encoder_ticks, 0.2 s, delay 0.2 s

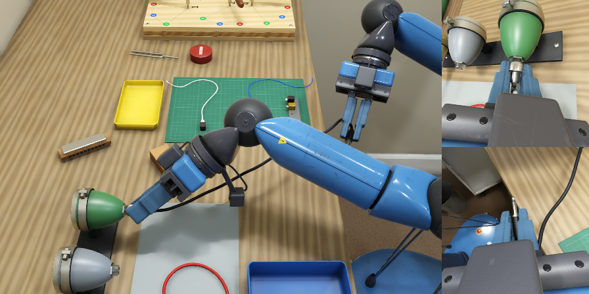R joints 17 -25 139 51 -101 -68, 327 -115 81, 30 70 -64, 92 -40 0, 11. L joints -28 25 78 -43 -65 14, 700 42 73, 78 29 -55, -6 -85 -53, 18. Torso joints 609. Base. Camera 593 554 709, -3 -71 -70, -100 4 0
2246,1768,3629,2627,898,1280,11,1728,2333,2936,1556,1303,2203,18,609,0,0,2048

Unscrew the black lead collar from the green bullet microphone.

2248,1768,3629,2627,897,1280,0,1869,2273,3060,2050,1397,2262,8,609,0,0,2048
